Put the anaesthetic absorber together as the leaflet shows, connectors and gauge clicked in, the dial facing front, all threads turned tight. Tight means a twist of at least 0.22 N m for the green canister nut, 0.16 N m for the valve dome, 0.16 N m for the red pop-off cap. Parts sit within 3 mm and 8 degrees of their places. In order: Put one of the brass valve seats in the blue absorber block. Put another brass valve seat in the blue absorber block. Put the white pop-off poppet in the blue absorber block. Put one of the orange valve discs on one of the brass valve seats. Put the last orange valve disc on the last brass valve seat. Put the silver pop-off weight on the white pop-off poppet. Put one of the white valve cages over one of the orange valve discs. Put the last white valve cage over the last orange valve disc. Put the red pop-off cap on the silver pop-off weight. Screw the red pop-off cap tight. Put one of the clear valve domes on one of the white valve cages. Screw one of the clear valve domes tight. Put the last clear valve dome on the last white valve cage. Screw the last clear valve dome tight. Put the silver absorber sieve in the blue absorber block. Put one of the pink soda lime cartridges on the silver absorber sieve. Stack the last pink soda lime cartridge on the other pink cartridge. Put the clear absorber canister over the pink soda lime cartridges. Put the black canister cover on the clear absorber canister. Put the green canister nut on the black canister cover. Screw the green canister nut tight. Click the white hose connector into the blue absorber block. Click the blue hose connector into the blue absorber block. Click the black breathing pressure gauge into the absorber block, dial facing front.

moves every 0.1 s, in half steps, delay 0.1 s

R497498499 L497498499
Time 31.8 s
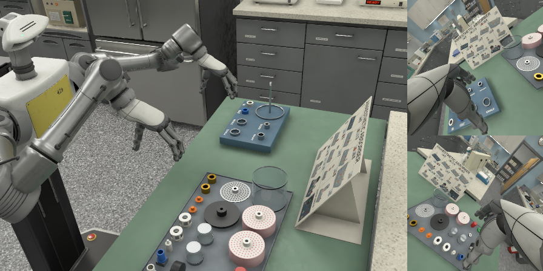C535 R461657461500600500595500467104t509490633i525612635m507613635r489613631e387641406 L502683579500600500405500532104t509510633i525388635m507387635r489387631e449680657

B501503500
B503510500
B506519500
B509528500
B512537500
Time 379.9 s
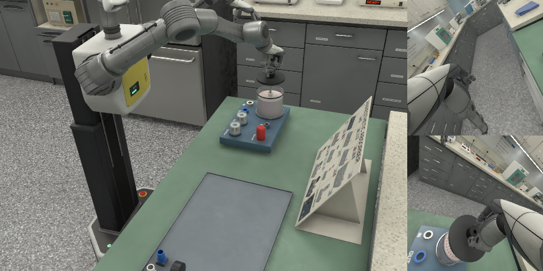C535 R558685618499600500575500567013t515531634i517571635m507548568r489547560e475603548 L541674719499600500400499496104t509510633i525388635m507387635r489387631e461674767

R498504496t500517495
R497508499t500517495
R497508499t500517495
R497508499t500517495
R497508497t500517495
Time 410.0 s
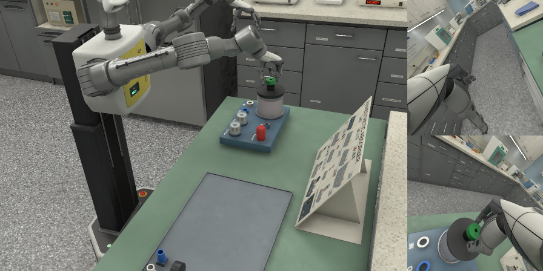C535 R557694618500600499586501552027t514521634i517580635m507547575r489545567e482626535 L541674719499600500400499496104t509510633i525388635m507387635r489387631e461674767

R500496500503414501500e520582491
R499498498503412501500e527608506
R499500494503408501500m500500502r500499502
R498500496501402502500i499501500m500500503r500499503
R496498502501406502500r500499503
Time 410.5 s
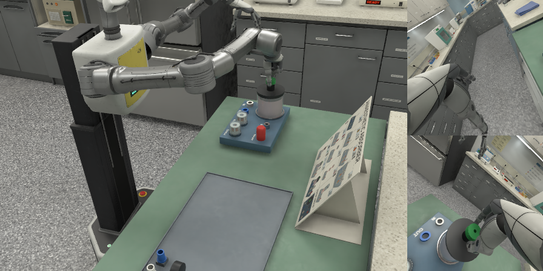C535 R558693618501600499518500598027t514521634i517580635m507547577r489544568e488646541 L541674719499600500400499496104t509510633i525388635m507387635r489387631e461674767

R494498502499412503500m500500502r500500502
R492500501499438503500
R489500500499474503500r500500501
hold
hold
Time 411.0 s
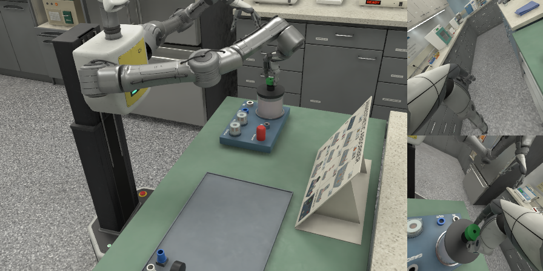C535 R558694618500600500464500593027t514521634i516581635m507547579r489544571e491648560 L541674719499600499400499496104t509510633i525388635m507387635r489387631e462674767

hold
hold
Rt500502500i500498500
Rt501505500i500495500
hold
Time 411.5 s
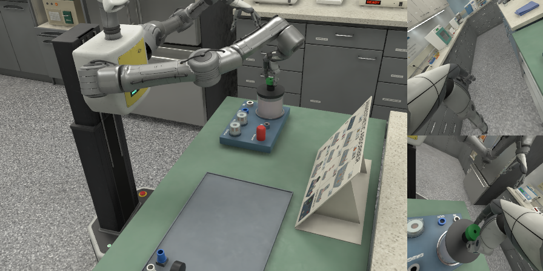C535 R558693618499600500464500593026t514522634i516580635m507547579r489543571e491648560 L541674719499600500400499496104t509510633i525388635m507387635r489387631e461674767

Rt501504500i500495500
Rt500499500i500495500
Rt500504499i501495499
Rt501510498i502491498m500500498r500500497
Rt501516497i502487497m500500496
R497498497499512498500t501515497r500500497e498492486
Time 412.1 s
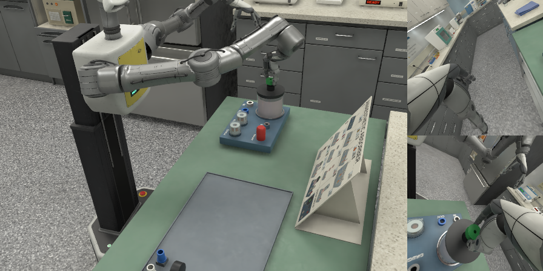C535 R558694618499600500464500593021t514525634i517575635m507547578r489544570e491648560 L541674719499600500400499496104t509510633i525388635m507387635r489387631e461674767

R497496499499548498500t501515497i501486497m500500497r500500497
R497498497500580500500t501515497m500500497r500500497e484480392
R496498495502596499500t501515497m500500497r500500497
R497498497504600498500t501514497m500500497r500501497
R496498500504596498500t501514497m500500497r500501497e473428453
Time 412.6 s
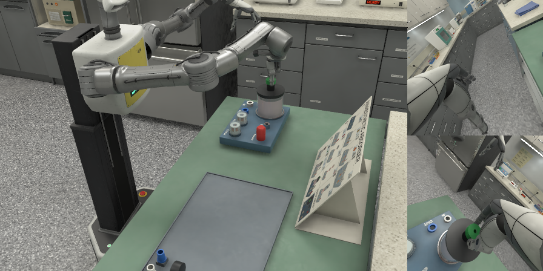C535 R558694618499600498525502597019t515526634i516575635m507547573r489544565e486639536 L541674719499600500400499496104t509510633i525388635m507387635r489387631e461674767

R496498500502588499500t501514497m500500497r500501497
R496500500502584499500t501514497m500500497
R495500498501582497500t501514497m500501497r500501498
R495500498499584498500t501514497e499474529
R496500500500592500500t501513497m500501499r500502499
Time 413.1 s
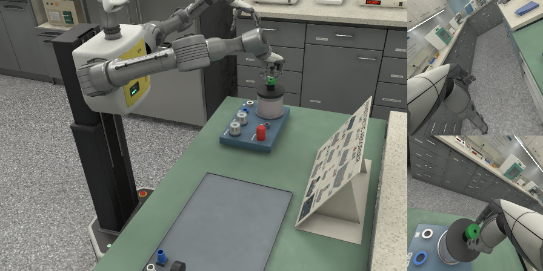C535 R558694618499600500588501548019t515527634i516576636m507548568r489545561e482622538 L541674719499600500400499496104t509510633i525388635m507387635r489387631e461674767

R496500500500600500500t501513497
R496500500499604498500t500513497e513482590
R496500500497606499500t500512497
R496500500496606500500t501513497
R497500499496604502500t500513497e510514620
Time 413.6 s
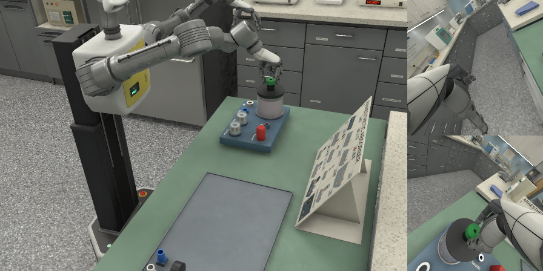C535 R558694618500600502590501456020t515527634i516576636m507548568r489547560e485619559 L541674719499600500400499496104t509510633i525388635m507387635r489387631e462674767

R497500499498604501500t500513497i502485496
R496500500497598499500t501513497
R494500501496560502500t501514497
R494500501496522502500t501514497
Rt501514497
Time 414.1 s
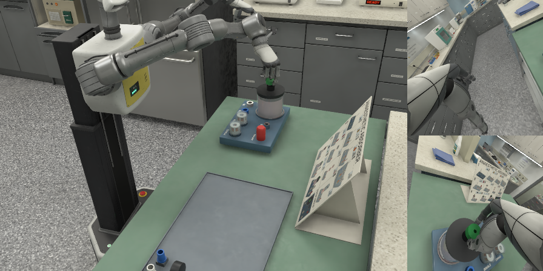C535 R558694618500600501535501406020t515526634i516575635m507548568r489547560e486625580 L541674719499600500400499496104t509510633i525388635m507387635r489387631e462674767

R493500499500500500500t501514497
Rt501514497
Rt501514497
R495498498t501514497
Rt501514497
Rt501514497
Rt501514497
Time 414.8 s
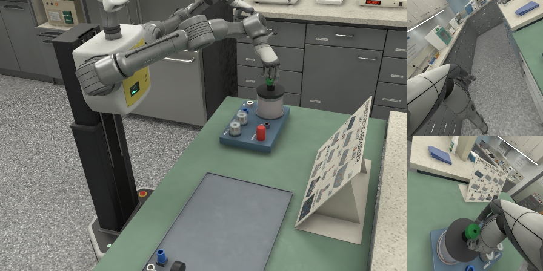C535 R558693618500600500534500406020t514526634i517575635m507548568r489547560e486625580 L541674719499600500400499496104t509510633i525388635m507387635r489387631e461674767

Rt500512497i501488497
R496498500t500505499i500495499
R496500500500498500500t500499500i500501500
R494500501500496500500
R496500500500492500500t500499500
R497498499500462500500t500499500i501500500
R497498499502424499500t499497500i500501500
R497498497502402499500i500502500e497474401
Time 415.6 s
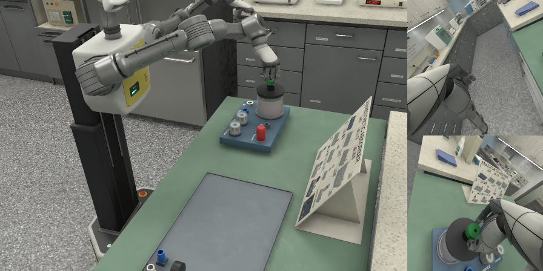C535 R558694618500600500554500416024t514524634i517579635m507548568r489547560e486622570 L541674719499600499400499496104t509510633i525388635m507387635r489387631e462674767

R495496498502398499500
R496496500502396499500t500498500m500499503r500499503e494498398
R497498499503396501500t500499500m500499506r500499505
R497498497504398500500m500499506r500498505e491520408
R498498496504398500500m500500506r500499505
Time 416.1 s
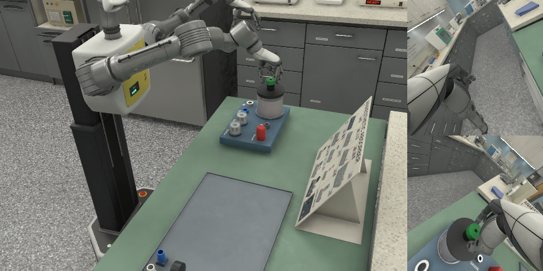C535 R557694619499600499600501497027t514521634i516580635m507547572r489546564e483621544 L541674719500600499400499496104t509510633i525388635m507387635r489387631e461674767

R498496496504404498500m500500505r500498505
R498496496504410498500m499500504
R499496498504414498500m499500503r500499503
R500496500503416501500m500500502e518574490
R501496497503418501500e525604502
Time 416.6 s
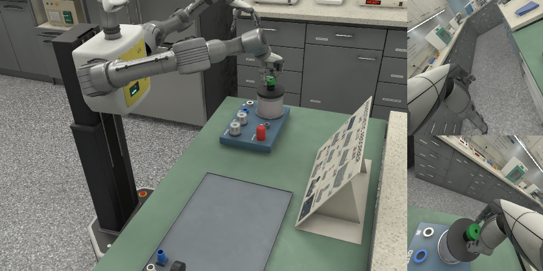C535 R557694618500600499566501575027t514521634i516580635m506547579r489543570e484632534 L541674719500600500400500496104t509510633i525388635m507387635r489387631e461674767

R500500496503410501500m500500501r500500501
R498500496501402502500
R496498500501404502500
R496498502499410503500
R494500501499432503500
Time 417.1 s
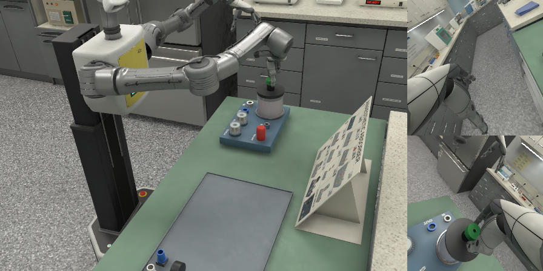C535 R558694618501600500486500599027t514521634i516580635m507547580r489543571e491648553 L541674719499600500400499496104t509510633i525388635m507387635r489387631e461674767

R490500502499468503500
hold
hold
R494500496500500500500
hold
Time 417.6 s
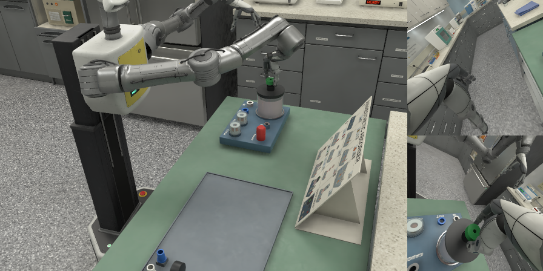C535 R558694618500600500464500593027t514521634i516580635m507547580r489543571e491648561 L541674719499600500400499496104t509510633i525388635m507387635r489387631e462674767

hold
hold
hold
R493496494
hold
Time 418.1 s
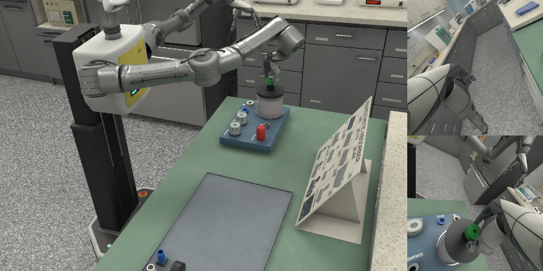C535 R558694618500600500464500593027t514521634i516580635m507547580r489543571e491648560 L541674719499600500400499496104t509510633i525388635m507387635r489387631e461674767

hold
hold
Rt500502500i499498500
Rt501505500i500495500
hold
Rt501504500i500495500
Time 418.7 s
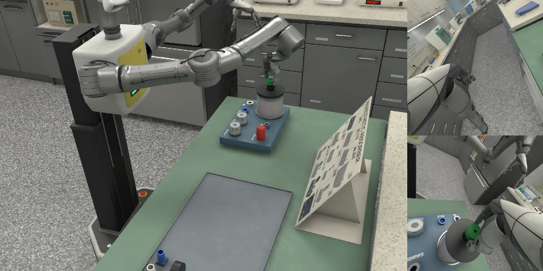C535 R558694618500600500464500593022t514525634i516577636m507547580r489543571e491648560 L541674719499600500400499496104t509510633i525388635m507387635r489387631e461674767

Rt500499500i500499500
Rt500505499i500494499r500500499
Rt500510498i501489498m500500497r500500497
Rt501514497i502485496
R497498497500506500500t501513497m500500496r500500497e499492503
R497496497499538498500t501514497i502485496m500500497r500500497e497484442
R497496497499572498500t501514497m500500497r500500497
R496498495502592499500t501515497i501486497m500500497r500500497
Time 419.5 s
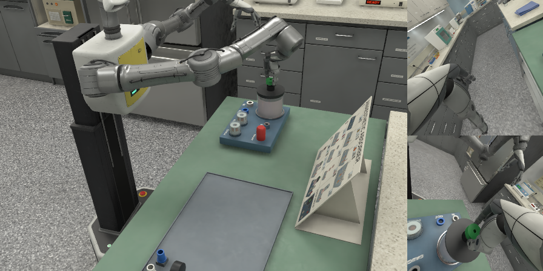C535 R558694618500600498483502599019t515526634i517575635m507547575r489544567e490645547 L541674719499600499400499496104t509510633i525388635m507387635r489387631e461674767

R496498495502600499500t501514497m500500497r500501497e470448410
R495498498504598498500t501514497m500500497r500501497
R496498500504590498500t501513497m500500497r500501497
R495498498502584499500t501513497m500500497
R495498498502582499500t501514497m500501497r500501498
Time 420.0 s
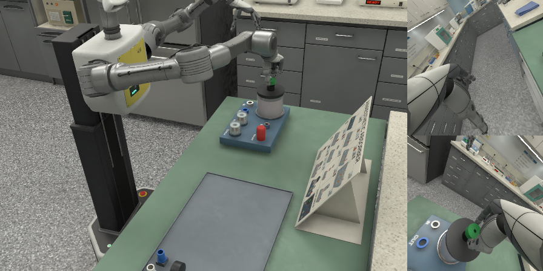C535 R558694618499600499566501576019t515527634i516576635m507547570r489545562e483627535 L541674719499600500400499496104t509510633i525388635m507387635r489387631e461674767

R495498498502584499500t501513497
R496500500499590498500t501513497m500501499r500502499
R496500500497598499500t501513497
R496500500499604498500t501513497
R497500499499604498500t501513497e514492598
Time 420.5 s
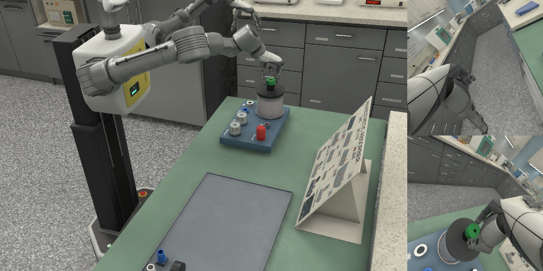C535 R558694618499600501600501500019t515527634i517576635m507548568r489547560e483619547 L541674719499600500400499496104t509510633i525388635m507387635r489387631e461674767

R497500499498604501500t501513497
R497500499496606502500t501513497
R497500499496606502500t501514497e507524623
R496500500498602501500t501514497
R493500499497572499500t501515497e509548581
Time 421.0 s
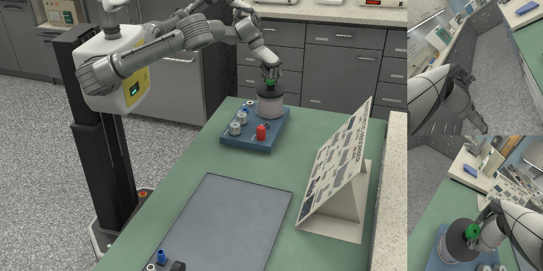C535 R558694618500600502555501416020t514526634i517575635m507548568r489547560e486622575 L541674719499600500400499496104t509510633i525388635m507387635r489387631e462674767

R495500498496532502500t501515497
R495500498t501514497
Rt501514497
Rt501513497i501488497
R496500500499498498500t500506499i500494499
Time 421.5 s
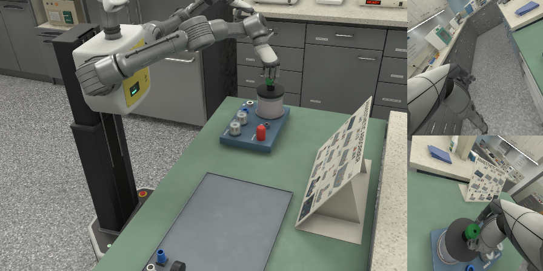C535 R558694618500600500534500406020t514526634i517575635m507548568r489547560e486626579 L541674719499600500400499496104t509510633i525388635m507387635r489387631e462674767

Rt500499500i499500500
R495500498500496500500i500501500
R495500498501494502500t500499500
R497498499500466500500t500499500i501501500
R497498499500426500500t500498500i501501500
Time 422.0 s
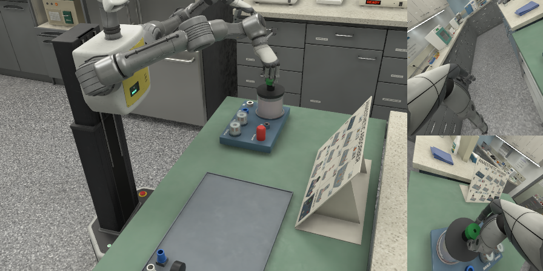C535 R558694618500600500540500408023t514524634i516577635m507548568r489547560e486624576 L541674719499600500400499496104t509510633i525388635m507387635r489387631e462674767

R497498497502404499500t499496500i500503500e496472404
R496496495504398498500i500503500
R495496498502396499500t500498500i500502500m500499503r500499503
R496498500502396499500m500499506r500499505e492510401
R497498499503396501500m500500506r500499506
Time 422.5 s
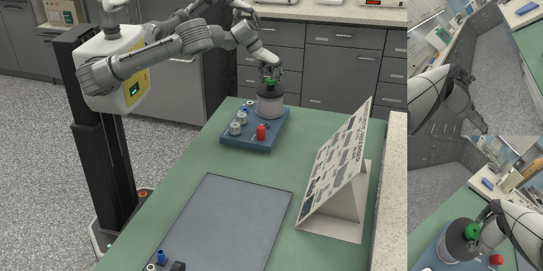C535 R558694618500600499597500476028t514520634i517581635m507548569r489546562e484620549 L541674719500600500400500496104t509510633i525388635m507387635r489387631e461674767

R497496497503398501500i499500500m500500507r500499506
R498496496504402500500m500500506r500499505e492526440
R500496496504410500500r500498504
R499496498504414498500
R500496500504416498500m500500502e517576484
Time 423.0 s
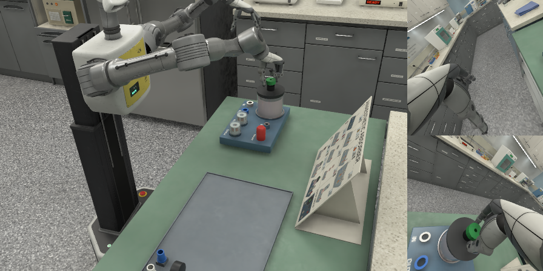C535 R557694618499600498578502562028t514520634i516581635m507547579r489544570e483627534 L541674719500600500400499496104t509510633i525388635m507387635r489387631e461674767

R499496498503418501500r500500501e527604502
R498500496501412502500
R498500496501404502500
R497498499501402502500
R496498502501408502500
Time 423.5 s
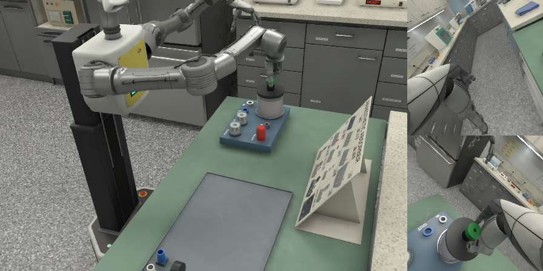C535 R558694617500600499505501600028t514520634i516581635m507547580r489544571e489648545 L541674719499600500400499496104t509510633i525388635m507387635r489387631e461674767

R493500503501428502500
R490500502501464502500
R492500497
hold
hold
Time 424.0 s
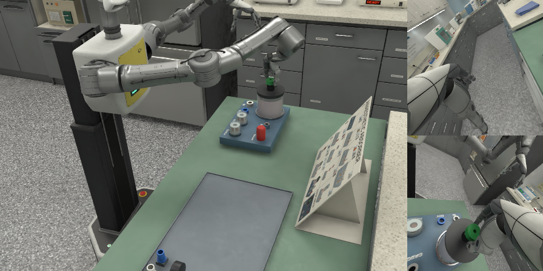C535 R558694618500600500464500593028t514520634i516581636m507547580r489544571e491649560 L541674719499600500400499496104t509510633i525388635m507387635r489387631e461674767

Rt500503500i500496500
Rt501505500i500494500
hold
Rt501504500i500494500
Rt500499500i500499500
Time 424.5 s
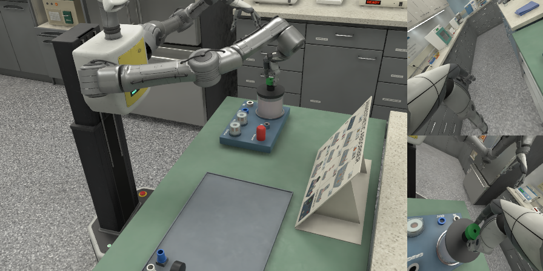C535 R558694618500600500464500593022t514524634i516577636m507547580r489544571e491648560 L541674719499600500400499496104t509510633i525388635m507387635r489387631e461674767

Rt500505499i501493499m500500499r500500499
Rt501510498i502488497m500500497r500500497
Rt501514497i502484496m500500496
R497496497499518498500t501513497r500500497e499490477
R496496495497552499500t501514497i502485496m500500497r500500497
R495496493500580500500t501514497m500500497r500500497e483478390
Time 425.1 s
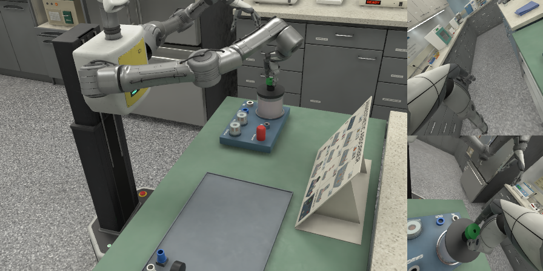C535 R558694618500600498482502598019t514526634i517575635m507547576r489544567e490647552 L541674719499600499400499496104t509510633i525388635m507387635r489387631e462674767

R496496495502596499500t501514497m500500497r500500497e475460395
R494496496502600499500t501514497m500500497r500500497
R493496499504594498500t501513497m500500497r500501497e473424457
R493496499504588498500t501513497m500500497r500501497
R493498499502584499500t501513497m500500497
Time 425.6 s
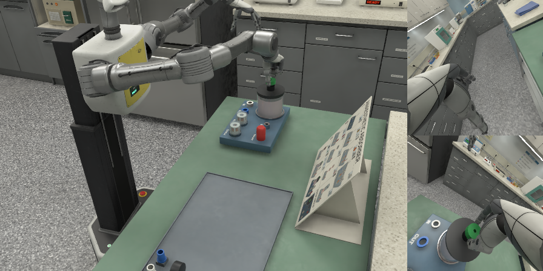C535 R558694618499600499564501577019t515526634i517575635m507547571r489545563e483629534 L541674719499600500400499496104t509510633i525388635m507387635r489387631e461674767

R493498499501584497500t501513497m500501497r500501498e493456520
R493498499499584498500t501513497
R494498501500592500500t501513497r499501499
R496498500500602500500t501512497m500501499r499501499
R496498500499604498500t501512497e511480591
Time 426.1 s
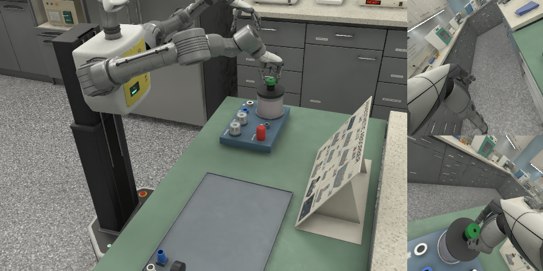C535 R558694618499600501600501502019t515527634i517576635m507548568r489546560e483621544 L541674719499600500400499496104t509510633i525388635m507387635r489387631e461674767

R496498500497604499500t501512497
R496498500497604499500t501513497
R496498500498604501500e510514620
R496498500496604502500
R496498500496596502500t501514497
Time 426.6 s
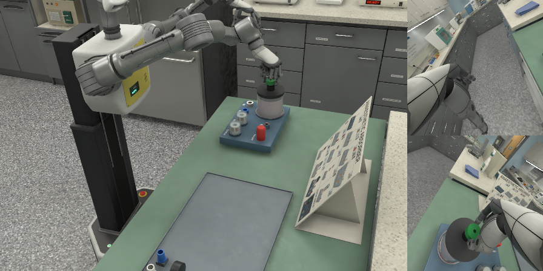C535 R558694618500600502557501418020t514525634i517574635m507549567r488546560e485621572 L541674719499600500400499496104t509510633i525388635m507387635r489387631e462674767

R496498500497558499500e507544567
hold
R495498498498502501500
hold
hold
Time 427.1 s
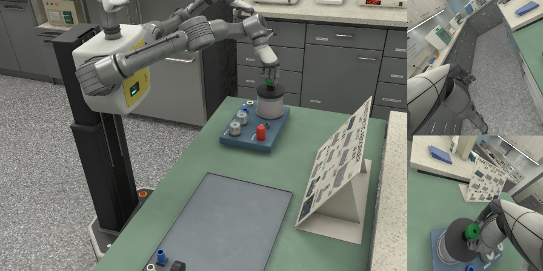C535 R558694618500600500535500406020t514525634i517574635m507549567r488546560e486626579 L541674719499600500400499496104t509510633i525388635m507387635r489387631e462674767

Rt501510498i500490498
R496498500500498500500t500503500i500497500
R496498500500496500500t500499500i501500500
R496498500500488500500i501500500
R497498497502454499500t500499500i500500499
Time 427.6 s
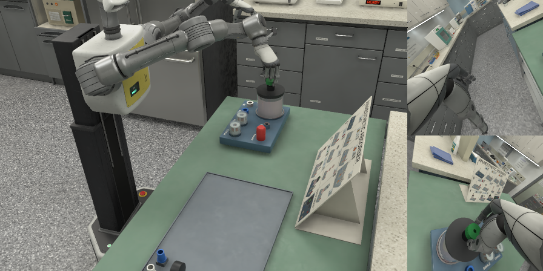C535 R558694618500600500539500408023t514524634i517577636m507549567r488546560e486625578 L541674719499600500400499496104t509510633i525388635m507387635r489387631e462674767

R497498497502418499500t500499500i500500499
R497498497502402499500t499497500i500502500e495476402
R497498497502398499500
R496498500502396499500m500500501r500499501
R497498499502396499500i500501500m500499506r500498505e491512402
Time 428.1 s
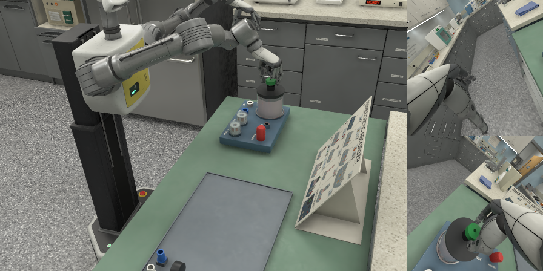C535 R558694618500600499596500472027t514521634i517580635m507549567r488546560e485621552 L541674719500600499400499496104t509510633i525388635m507387635r489387631e461674767

R497498497504396500500m500498507r500499506
R497496497504398500500m500499507r501499506
R498496496504406500500m500499505r501499505e495528448
R498498496504412498500m500500503
R501496497504416498500
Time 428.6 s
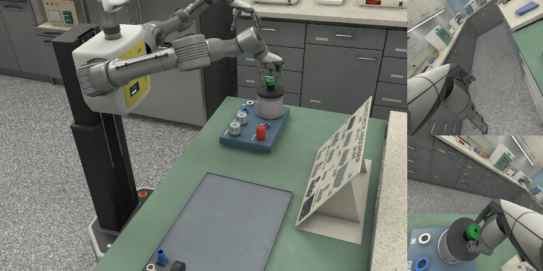C535 R557694618500600499580501560027t514521634i517580635m507547577r489544569e482626535 L541674719500600500400499496104t509510633i525388635m507387635r489387631e461674767

R500496500502416499500i499500500m500500502r500500502e520584491
R499498498501416502500m500500502e525606509
R499500494501408502500m500500502r500500502
R498500496501402502500
R496498502501406502500m500500501
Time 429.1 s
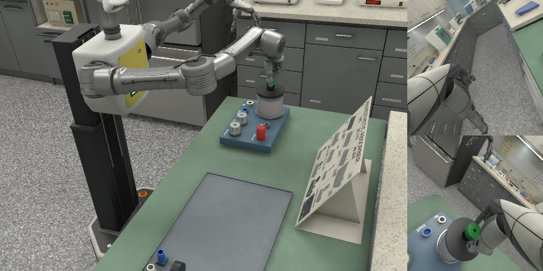C535 R558694617501600499509501600027t514521634i516580635m507547579r489544571e488647541 L541674719499600500400499496104t509510633i525388635m507387635r489387631e461674767

R494498502501412502500
R492500501499438503500
R491502499499474503500
hold
hold
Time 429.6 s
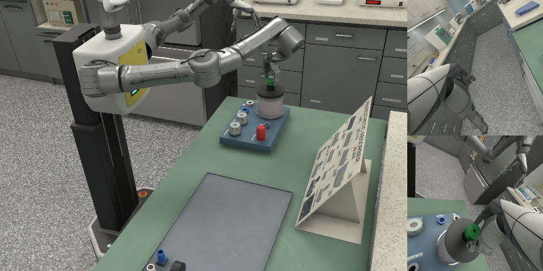C535 R558694618500600500464500593027t514521634i516581635m507547580r489544571e491649560 L541674719499600500400499496104t509510633i525388635m507387635r489387631e462674767

Rt500501500
Rt500504500i500496500
Rt501505500i500495500
Ri500495500
Rt500504500i500495500
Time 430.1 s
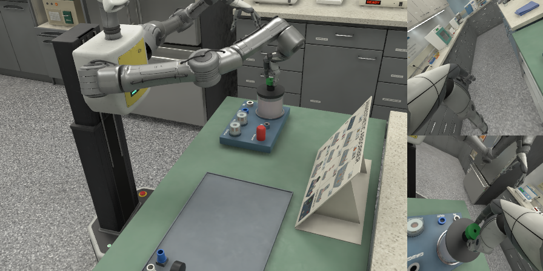C535 R558694618500600500465500593021t514525634i516577636m507547580r489544571e491649560 L541674719499600500400499496104t509510633i525388635m507387635r489387631e461674767

Rt500501500i500497500
Rt500506499i501492499m500500499r500500499
Rt501512497i502487497m500500496r500500497
Rt501514497i502485496
R497496497500526500500t501515497i502484496m500500497r500500497e494488461
R495496498500564500500t501515497m500500497r500500497
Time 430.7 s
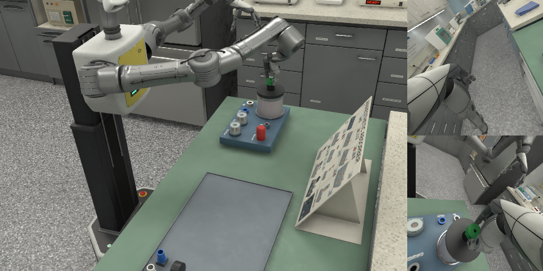C535 R558694618500600499467501594019t515526634i516575635m507547576r489544568e491647556 L541674719499600500400499496104t509510633i525388635m507387635r489387631e462674767

R493496494500588500500t501515497m500500497r500500497e478476383
R494496496502598499500t501515496m500500497r500500497e471452401
R495496498502598499500t501514496m500500497r500501497
R493498499504592498500t501514496m500500497r500501497
R493498499504586498500t501514497m500500497r500501497
